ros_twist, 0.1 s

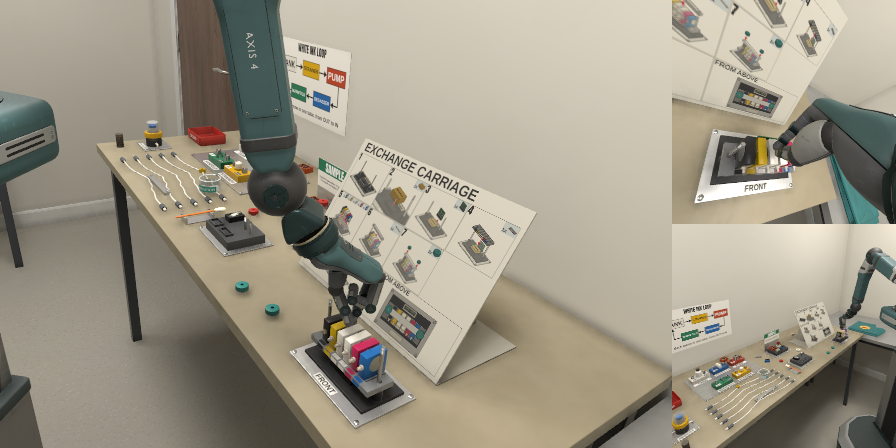R 153 -506 98, 0 0 -100, 15 -99 0, 0, tips 10 43 123, 18 48 125, 7 45 63. Base. Camera -479 -528 541, 90 8 -42, 12 -99 7

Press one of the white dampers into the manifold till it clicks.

twist: {linear: {x: 0.000, y: 0.002, z: -0.031}, angular: {x: 0.00, y: 0.00, z: 0.00}}
gripper: {position: 0.000}
thumb: {thumb_x: 0.000, thumb_y: 0.000, thumb_z: 0.000}
index: {index_x: 0.000, index_y: 0.000, index_z: 0.000}
middle: {middle_x: 0.000, middle_y: 0.000, middle_z: 0.000}
cmd_vel: {linear: {x: 0.000, y: 0.000}, angular: {z: 0.00}}
